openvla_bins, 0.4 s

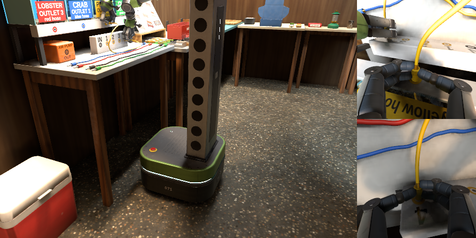R -341 -530 1784, -21 91 35, -33 27 -91, 5, tips 0 -8 124, 12 13 131, -12 15 130. L -436 -591 1646, -7 77 64, -42 56 -72, 6, tips 0 10 124, 12 -11 130, -12 -14 131. Base. Camera 1108, 1 -91 -42

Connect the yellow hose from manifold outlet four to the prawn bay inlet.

124 127 129 128 128 128 0 128 128 128 128 128 128 128 128 128 128 128 128 128 128 128 0 128 128 128 128 128 128 128 128 128 128 128 128
